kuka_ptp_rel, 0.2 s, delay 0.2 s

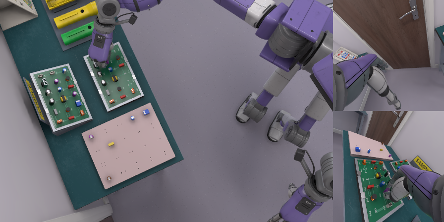R joints 138 103 -108 65 122 -60 -58, 368 -662 829, 4 1 -100, 98 19 4, 1, tips 15 36 124, 16 60 125, 6 44 68, -10 41 60. L joints 123 22 -58 113 60 -115 74, 502 19 1020, 0 0 -100, -100 0 0, 96, tips 15 12 123, 21 -106 124, 4 -106 125, -13 -107 122. Torso joints 299. Base. Camera 639 -280 2048, -18 -9 -98, -53 85 2

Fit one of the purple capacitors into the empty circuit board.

R: PTP_REL {A1 -0.02, A2 0.03, A3 -0.28, A4 -0.10, A5 0.26, A6 0.16, A7 -0.30}
R: GRIP(0.3)
